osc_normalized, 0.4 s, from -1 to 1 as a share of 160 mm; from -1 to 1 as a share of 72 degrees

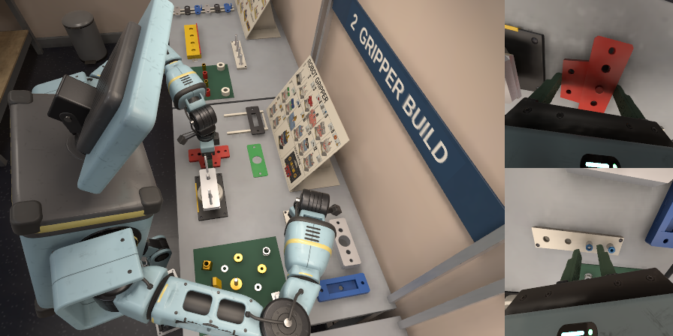R 522 -235 59, 0 0 -100, 10 -99 0, 29. L 375 204 14, 1 0 -100, 25 97 0, 94. Base. Camera 204 -510 971, 26 51 -82, 91 -41 3

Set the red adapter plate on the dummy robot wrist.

[0.000, 0.000, 0.000, 0.000, 0.000, 0.000, 0.46, -0.002, 0.003, 0.225, 0.000, 0.000, 0.000, -0.52, 0.000, 0.000, 0.000]
